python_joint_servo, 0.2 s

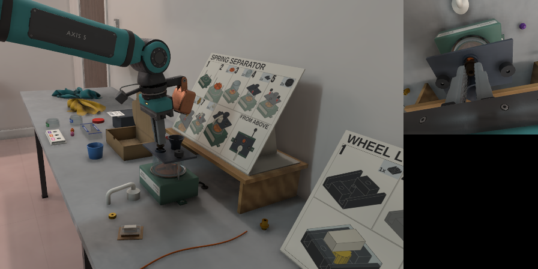R joints -13 1 102 -1 68 9, 685 133 164, 14 1 -99, -6 100 0, 14. Camera 371 -646 463, 47 82 -32, 88 -48 5
arm.servo_j([-0.218, 0.025, 1.784, -0.026, 1.186, 0.165])
arm.gripper.move(0.014)

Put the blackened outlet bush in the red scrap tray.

arm.servo_j([-0.219, 0.023, 1.769, -0.026, 1.204, 0.165])
arm.gripper.move(0.000)
